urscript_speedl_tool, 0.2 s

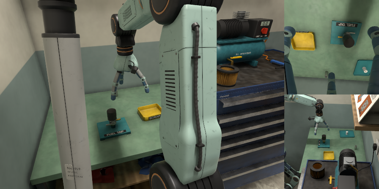R -66 337 669, 0 100 0, -99 0 11, 142, tips 0 -82 147, 71 41 147, -71 41 147. Base. Camera 557, -1 48 88, 100 1 0

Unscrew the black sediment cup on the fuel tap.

speedl(in_tool([0.000, 0.028, 0.015, 0.00, 0.00, 0.42]), a=5)
rq_move(1)
set_thumb([0.000, 0.032, 0.000])
set_index([-0.027, -0.015, 0.000])
set_middle([0.028, -0.015, 0.000])
set_base([0.000, 0.000, 0.00])
